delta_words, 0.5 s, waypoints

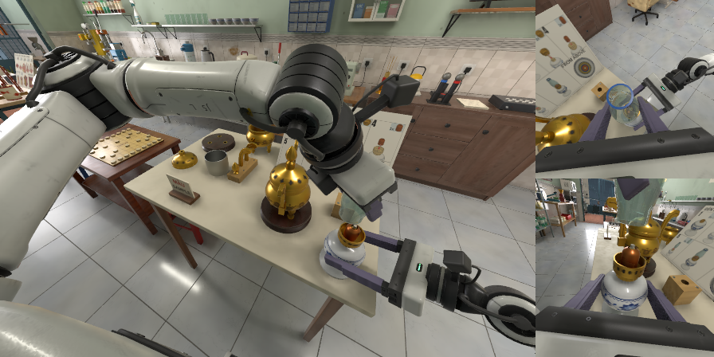R 180 416 230, -69 38 62, 67 0 75, 91. L 177 257 233, 55 80 23, 39 0 -92, 58. Base. Camera 490, 0 65 76, 100 0 0

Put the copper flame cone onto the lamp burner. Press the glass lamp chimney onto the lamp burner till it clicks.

R right 0 tipaway 0 close 9 L right 16 down 16 near 8 cw 4 close 11 B500500500
